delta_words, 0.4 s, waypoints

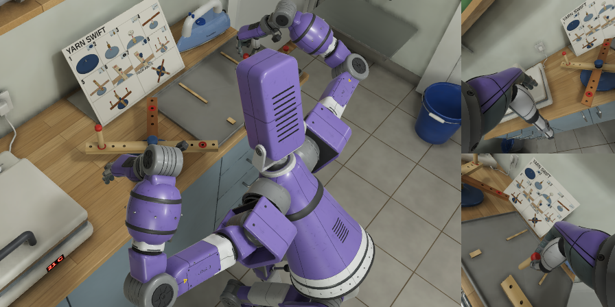R 153 1265 1387, 0 100 0, -96 0 28, 8, tips 15 29 125, 15 61 126, 7 44 63, -10 42 56. L -156 1129 740, 0 100 0, 87 0 -50, 96, tips 15 12 123, 21 -106 124, 4 -106 125, -13 -107 122. Base. Camera 1465, 6 80 60, 100 -8 0

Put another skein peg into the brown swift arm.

R left 130 up 20 near 76 tipaway 0 close 8t501515496i502485495m500500500r500500500 L right 0 B500500500
